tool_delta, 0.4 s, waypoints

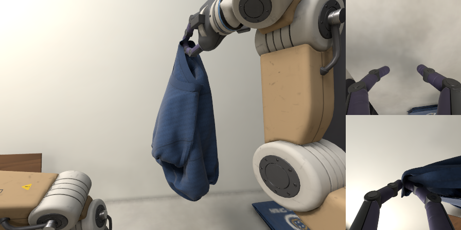R 38 -138 422, -35 -4 94, 0 100 4, 0, tips 0 -7 147, 0 9 148. L -118 482 278, 25 96 11, -9 -9 99, 50, tips 0 34 146, 0 -33 146. Base. Head -6 9. Camera 633, 0 16 99, 100 0 0

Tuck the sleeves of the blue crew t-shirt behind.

R500500501t500534477i500454464 L500500500t500500500
